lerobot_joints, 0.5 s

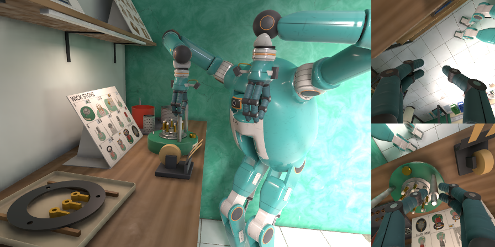R joints 136 63 -103 119 114 -71 41, 406 -113 191, 0 0 -100, 83 56 0, 20, tips 0 -19 146, 12 18 146, -12 18 147. L joints 127 93 -87 119 -66 92 -112, 402 287 257, 1 0 -100, -96 -27 -1, 35, tips 0 27 145, 12 -25 146, -12 -25 147. Torso joints 434. Base. Camera 919 722 386, -53 -81 -24, -84 54 4
{"right_j1.pos": 135.9, "right_j2.pos": 62.8, "right_j3.pos": -102.9, "right_j4.pos": 118.6, "right_j5.pos": 113.8, "right_j6.pos": -71.4, "right_j7.pos": 41.2, "right_grip.pos": 16, "right_thumb_x.pos": 0.0, "right_thumb_y.pos": -19.3, "right_thumb_z.pos": 145.6, "right_index_x.pos": 11.5, "right_index_y.pos": 18.1, "right_index_z.pos": 146.3, "right_middle_x.pos": -11.5, "right_middle_y.pos": 18.2, "right_middle_z.pos": 146.6, "left_j1.pos": 126.8, "left_j2.pos": 93.0, "left_j3.pos": -87.3, "left_j4.pos": 119.0, "left_j5.pos": -66.4, "left_j6.pos": 92.4, "left_j7.pos": -112.0, "left_grip.pos": 28, "left_thumb_x.pos": 0.0, "left_thumb_y.pos": 26.5, "left_thumb_z.pos": 145.3, "left_index_x.pos": 11.5, "left_index_y.pos": -25.4, "left_index_z.pos": 146.4, "left_middle_x.pos": -11.5, "left_middle_y.pos": -25.4, "left_middle_z.pos": 146.7, "t1.pos": 433.8, "forward.pos": 0.0, "left.pos": 0.0, "turn_left.pos": 0.0}

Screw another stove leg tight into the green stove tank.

{"right_j1.pos": 130.4, "right_j2.pos": 63.3, "right_j3.pos": -95.9, "right_j4.pos": 118.3, "right_j5.pos": 111.3, "right_j6.pos": -76.0, "right_j7.pos": -16.0, "right_grip.pos": 16, "right_thumb_x.pos": 0.0, "right_thumb_y.pos": -19.2, "right_thumb_z.pos": 145.7, "right_index_x.pos": 11.5, "right_index_y.pos": 17.6, "right_index_z.pos": 146.2, "right_middle_x.pos": -11.5, "right_middle_y.pos": 18.3, "right_middle_z.pos": 146.5, "left_j1.pos": 126.8, "left_j2.pos": 93.0, "left_j3.pos": -87.3, "left_j4.pos": 119.0, "left_j5.pos": -66.3, "left_j6.pos": 92.4, "left_j7.pos": -112.0, "left_grip.pos": 28, "left_thumb_x.pos": 0.0, "left_thumb_y.pos": 26.3, "left_thumb_z.pos": 145.1, "left_index_x.pos": 11.5, "left_index_y.pos": -24.9, "left_index_z.pos": 146.3, "left_middle_x.pos": -11.5, "left_middle_y.pos": -25.5, "left_middle_z.pos": 146.6, "t1.pos": 433.5, "forward.pos": 0.0, "left.pos": 0.0, "turn_left.pos": 0.0}
